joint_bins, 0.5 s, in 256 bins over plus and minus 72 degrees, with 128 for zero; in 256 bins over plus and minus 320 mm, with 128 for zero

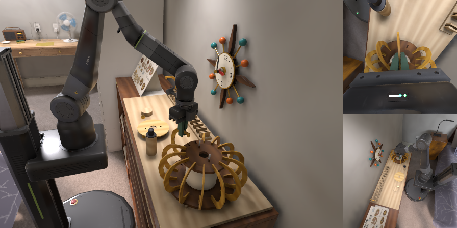R joints 20 31 92 0 57 -136, 465 -214 177, 0 1 -100, 90 44 0, 5. Torso joints 469. Base. Camera 196 -855 655, 28 82 -49, 95 -31 4

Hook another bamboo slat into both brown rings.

131 131 128 128 124 125 0 128 128 128 128
